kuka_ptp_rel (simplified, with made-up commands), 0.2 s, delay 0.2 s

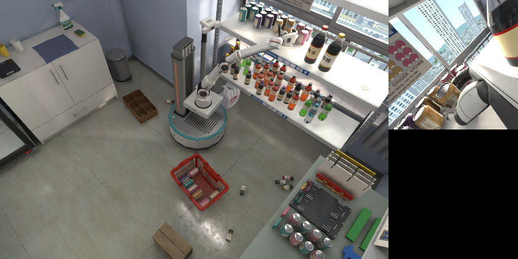R joints -27 21 41 37 78 8, 504 521 1175, -47 84 -27, 87 49 -2, 59, tips 20 26 176, 33 106 178, 9 107 178, -15 61 79, -31 59 72. Torso joints 96. Base. Camera 945 -1417 2333, -34 48 -81, 82 58 1

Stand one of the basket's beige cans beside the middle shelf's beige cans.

PTP_REL {A1 -2.30, A2 2.11, A3 -2.30, A4 -0.07, A5 -0.67, A6 0.81}
GRIP(44.5)
